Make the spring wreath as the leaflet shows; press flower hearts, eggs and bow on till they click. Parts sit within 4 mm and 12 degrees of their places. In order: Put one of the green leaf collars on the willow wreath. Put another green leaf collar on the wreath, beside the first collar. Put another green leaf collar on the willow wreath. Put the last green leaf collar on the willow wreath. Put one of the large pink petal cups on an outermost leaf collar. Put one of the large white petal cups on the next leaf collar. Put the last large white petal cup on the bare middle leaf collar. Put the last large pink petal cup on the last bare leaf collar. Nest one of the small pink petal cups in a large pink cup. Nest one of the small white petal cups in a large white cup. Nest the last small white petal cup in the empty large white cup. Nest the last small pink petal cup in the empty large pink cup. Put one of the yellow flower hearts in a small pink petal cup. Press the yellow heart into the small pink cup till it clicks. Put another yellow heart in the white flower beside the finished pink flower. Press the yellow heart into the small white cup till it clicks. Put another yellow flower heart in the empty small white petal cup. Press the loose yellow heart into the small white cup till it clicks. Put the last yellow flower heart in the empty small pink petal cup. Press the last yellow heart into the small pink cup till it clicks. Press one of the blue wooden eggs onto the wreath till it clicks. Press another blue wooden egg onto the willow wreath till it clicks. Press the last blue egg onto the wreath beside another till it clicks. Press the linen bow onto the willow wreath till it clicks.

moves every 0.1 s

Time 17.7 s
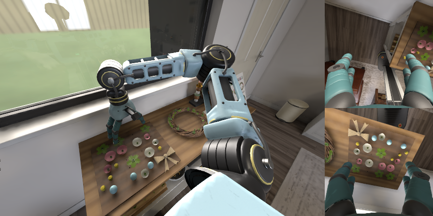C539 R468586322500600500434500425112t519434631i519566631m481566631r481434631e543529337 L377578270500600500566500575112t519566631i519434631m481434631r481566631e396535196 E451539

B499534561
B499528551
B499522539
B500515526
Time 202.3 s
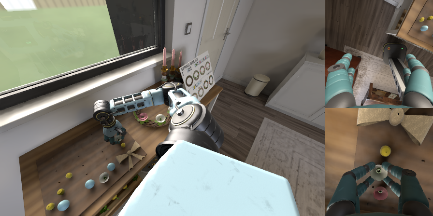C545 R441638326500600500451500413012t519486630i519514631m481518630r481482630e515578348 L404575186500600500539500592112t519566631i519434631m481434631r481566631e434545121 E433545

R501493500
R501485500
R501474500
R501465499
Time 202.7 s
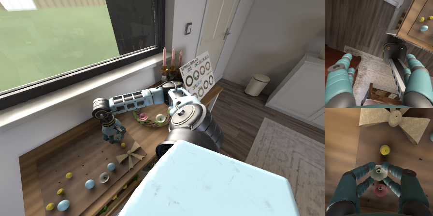C545 R442634326500600500451500413012t519486630i519514630m481517630r481482630e515577348 L405575186500600500539500592112t519566631i519434631m481434631r481566631e434545121 E433545

R501464499
R501469499i500490497m500492497r500509497
R501480500t500506498i500489496m500490497r500510497
Rt500507497i500488495m500489496r500511496
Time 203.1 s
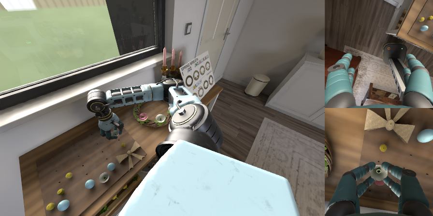C545 R442624326500600500451500413012t519486630i519514631m481517630r481482630e515574349 L404575186500600500539500592112t519566631i519434631m481434631r481566631e434545121 E433545

Rt500505499i500492497m500493498r500507498
Rm500494498
hold
hold
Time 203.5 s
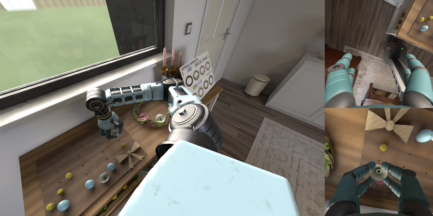C545 R442623326500600500451500413012t519486631i519513631m481517630r481482630e514574349 L405575186500600500539500592112t519566631i519434631m481434631r481566631e434545121 E433545

R509495504
R518491510500499500500
R533485520500498500500
R546482527500497500500
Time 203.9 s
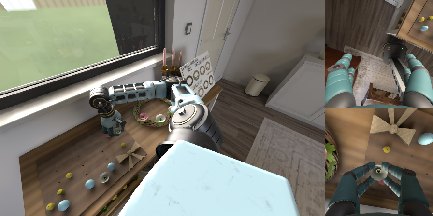C545 R446621329500600500452500412012t519486631i519513631m481517630r481482630e519572350 L405575186500600500539500592112t519566631i519434631m481434631r481566631e434545121 E433545

R555484533500497500500
R560489536500497499500t499506497i500490496m500492497r500510496
R562494537500497499500t499507497i500489496m500490497r500511496
R562497537500497499500
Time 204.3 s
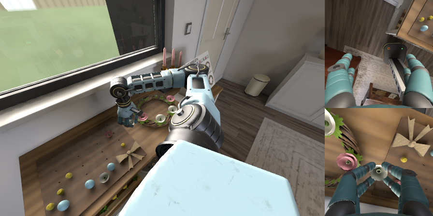C545 R463617339499600500455500411011t519486630i519513631m481517630r481483630e539557350 L404575186500600500539500592112t519566631i519434631m481434631r481566631e434545120 E433545

R562498537499497499500m500489496
R561498537500497499500
R556498534500497500500t500504499i500492498m500494498r500507498e537459472
R550498529t500505498i500491496m500492497r500508497
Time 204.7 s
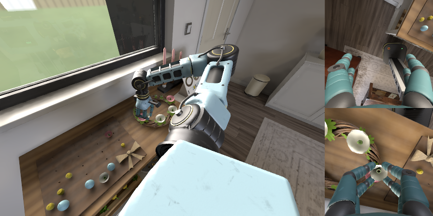C545 R482617351500600500458500409011t519486630i519514631m481517630r481483630e554539342 L404575186500600500539500592112t519566631i519434631m481434631r481566631e434545121 E433545

R538499522i500491497m500493498
R528499516i500490496m500492497r500509497
R517500509i500492497m500493498r500508498
Rt499504499r500507498
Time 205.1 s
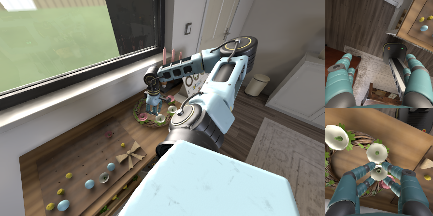C545 R492617357499600500459500409011t519486630i519513631m481517630r481483630e560534336 L404575186500600500539500592112t519566631i519434631m481434631r481566631e433545121 E433545

hold
hold
hold
R509501495
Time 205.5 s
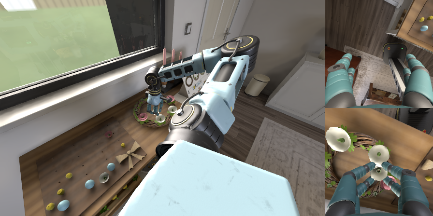C545 R493617358500600500459500409012t518485631i519513631m481517630r481483630e561533336 L404575186500600500539500592112t519566631i519434631m481434631r481566631e434545121 E433545

R517504492
R521508490
R520511491
R513511494
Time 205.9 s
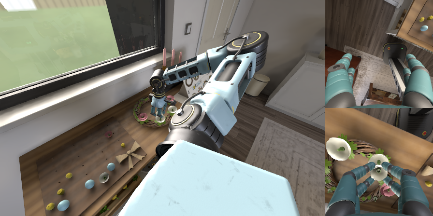C545 R499620355500600500459500409012t518485631i519513631m481517630r481483630e563530333 L404575186500600500539500592112t519566631i519434631m481434631r481566631e434545121 E433545

R507511497500499499500
R503510498
R501510499
R501506499500500500500
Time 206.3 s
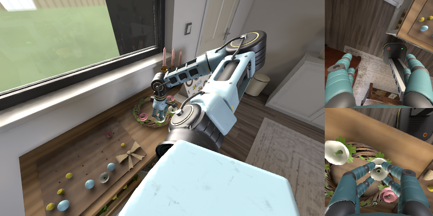C545 R500623355500600500460500409012t518485631i519513631m481517630r481483630e563530333 L404575186500600500539500592112t519566631i519434631m481434631r481566631e434545121 E433545

hold
hold
hold
R501502500
R501504500
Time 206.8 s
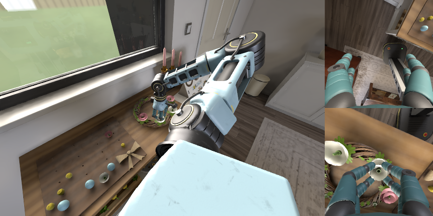C545 R500624355500600500459500409012t518485631i519513631m481517630r481483630e562531334 L404575186500600500539500592112t519566631i519434631m481434631r481566631e434545121 E433545

hold
hold
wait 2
Rt500503499i500496499m500497499r500504499
Rt500499500i500501500m500501500r500499500
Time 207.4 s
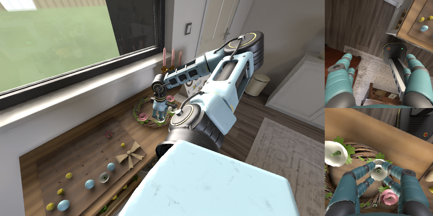C545 R500625355500600500459500409012t519485631i519514631m481518630r481482630e562531334 L404575186500600500539500592112t519566631i519434631m481434631r481566631e434545121 E433545

Rt500498500i500502500m500502500r500498500
Rt500496500i500504500m500504500r500496500
Rt500489500i500512500m500510500r500490500
Rt500488500i500514499m500511500r500489500
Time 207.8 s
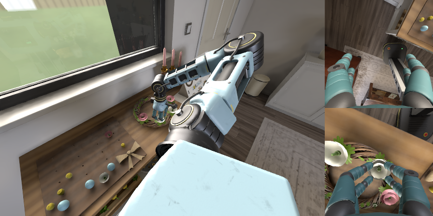C545 R500625355500600500459500409027t519478631i519521631m481524631r481476631e562531334 L404575186500600500539500592112t519566631i519434631m481434631r481566631e434545121 E433545

Rt500492500i500510499m500506500r500494500
Ri500504500m500501500r500499500
R501499499
R501498499
R501491499i500499500
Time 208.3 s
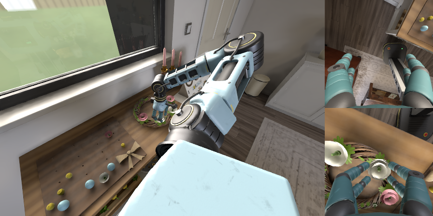C545 R500625355500600500459500409039t519472631i519528631m481527631r481473631e562531334 L404575186500600500539500592112t519566631i519434631m481434631r481566631e434545121 E433545

R501481499
R495470495500495500500
R485463488500488500500
R473465479500480500500
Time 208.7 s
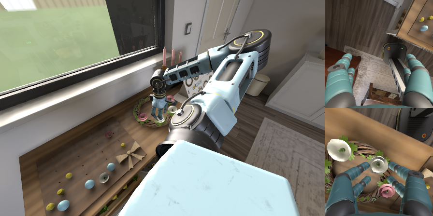C545 R498617354500600500463500407039t519472631i519527631m481527631r481473631e563529332 L404575186500600500539500592112t519566631i519434631m481434631r481566631e433545121 E433545

R463475471500476500500e489516516
R455487464500474500500
R452496460499474500500
R452501457499474501500
